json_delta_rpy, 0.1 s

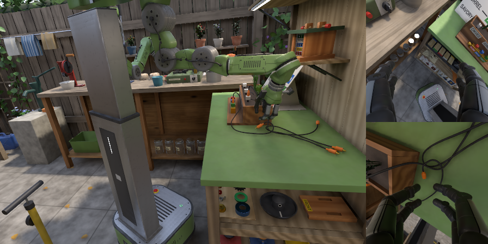R 272 -594 100, 23 36 -90, -61 -67 -42, 25, tips 18 -20 147, 18 21 146, -18 20 147, -18 -20 147. L 551 222 228, 37 -46 -80, -39 -86 32, 126, tips 18 74 147, 18 -74 147, -18 -74 147, -18 74 147. Base. Camera -602 -886 451, 69 61 -38, 63 -77 -9

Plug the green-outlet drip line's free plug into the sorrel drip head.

{"right": {"position": {"x": 3.5, "y": 2.9, "z": -6.8}, "rotation": {"roll": 0.4, "pitch": 0.6, "yaw": 0.5}}}
